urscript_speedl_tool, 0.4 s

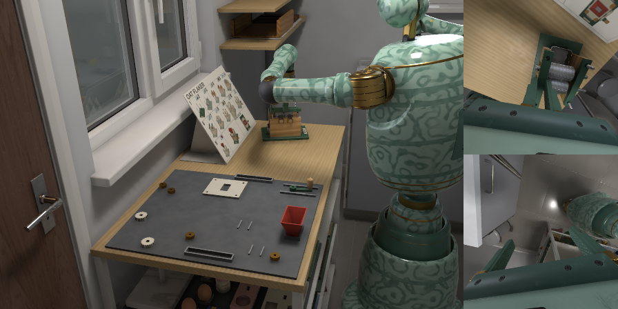R 737 563 1970, -1 100 0, 21 0 -98, 110. L 183 635 1764, -1 100 0, 1 0 100, 15. Base. Camera 772, -2 43 90, 100 5 0

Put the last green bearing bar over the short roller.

speedl(in_tool([0.000, 0.000, 0.000, 0.00, 0.00, 0.00]), a=5) # right
rq_move(0) # right
speedl(in_tool([-0.001, 0.000, 0.051, 0.00, 0.00, 0.00]), a=5) # left
rq_move(195) # left
set_base([0.000, 0.000, 0.000])
